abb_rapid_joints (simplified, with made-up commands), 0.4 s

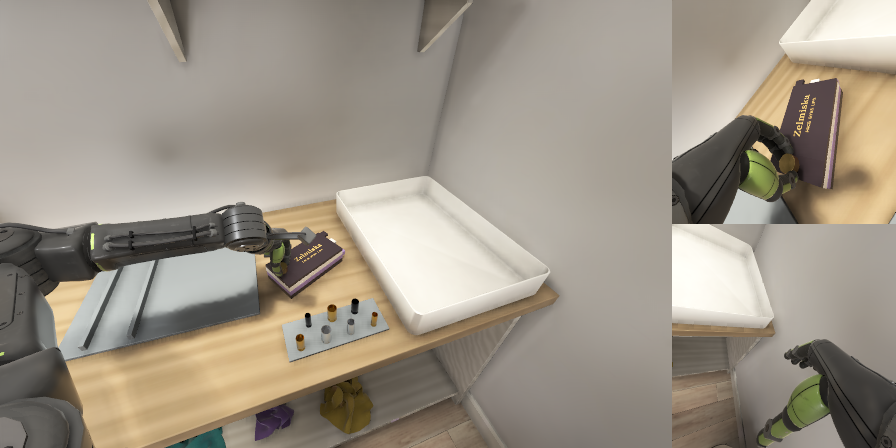R joints 90 82 -61 133 -99 87 -130, 378 -303 242, 0 0 -100, 100 0 0, 96, tips 15 -12 123, 21 106 124, 4 106 125, -13 107 122, -28 104 102. L joints 75 71 -83 119 47 -73 73, 469 331 69, -1 0 -100, -95 -32 1, 20, tips 15 -29 124, 24 -64 125, 6 -64 125, -10 -40 60, -21 -40 54. Torso joints 342. Base. Camera 100 34 544, 73 31 -61, 39 -92 0
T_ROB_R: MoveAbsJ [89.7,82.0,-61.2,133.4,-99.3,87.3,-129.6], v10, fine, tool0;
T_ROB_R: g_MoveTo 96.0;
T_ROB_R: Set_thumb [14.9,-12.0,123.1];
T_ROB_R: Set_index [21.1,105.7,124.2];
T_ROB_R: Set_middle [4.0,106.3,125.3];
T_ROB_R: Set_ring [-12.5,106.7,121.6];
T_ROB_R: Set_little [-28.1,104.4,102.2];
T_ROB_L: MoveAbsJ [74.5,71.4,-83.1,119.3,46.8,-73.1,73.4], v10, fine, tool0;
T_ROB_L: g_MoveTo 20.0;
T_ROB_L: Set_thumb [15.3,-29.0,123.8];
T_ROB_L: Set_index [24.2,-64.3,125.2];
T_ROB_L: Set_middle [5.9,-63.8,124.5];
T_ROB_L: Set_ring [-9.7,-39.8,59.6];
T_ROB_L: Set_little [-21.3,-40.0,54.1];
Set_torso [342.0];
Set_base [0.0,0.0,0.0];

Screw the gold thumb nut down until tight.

T_ROB_L: MoveAbsJ [74.1,77.8,-82.5,111.2,74.0,-48.4,16.5], v100, fine, tool0;
T_ROB_L: g_MoveTo 5.2;
T_ROB_L: Set_thumb [16.0,-44.2,119.4];
T_ROB_L: Set_index [22.2,-56.3,123.2];
T_ROB_L: Set_middle [5.9,-57.1,122.2];
T_ROB_L: Set_ring [-9.8,-40.9,57.5];
T_ROB_L: Set_little [-21.4,-41.3,51.5];
Set_base [-0.1,0.0,0.0];
